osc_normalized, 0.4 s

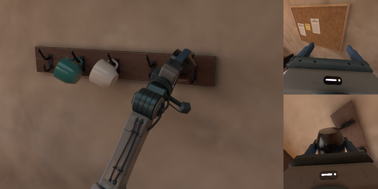R 719 -666 1693, 93 -16 34, 38 41 -83, 82. L 326 516 1611, 91 41 -7, 41 -91 -6, 110. Camera -342 -954 1917, 89 35 -28, 36 -93 -1

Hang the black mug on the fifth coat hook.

[0.121, 0.008, -0.152, 0.000, 0.000, 0.000, -0.32, 0.000, 0.000, 0.000, 0.000, 0.000, 0.000, -1.00]
